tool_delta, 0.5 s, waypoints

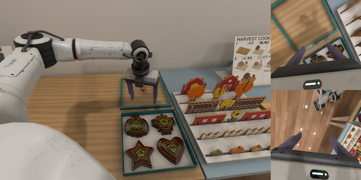R 431 204 -147, 0 100 0, -27 0 96, 128. L 40 450 469, 11 99 11, 95 -7 -30, 100. Base. Head 40 40. Camera 528, 0 64 77, 100 0 0

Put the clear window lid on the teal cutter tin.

R500500500500500500500 L632465527498511548500 B500500500 E500500
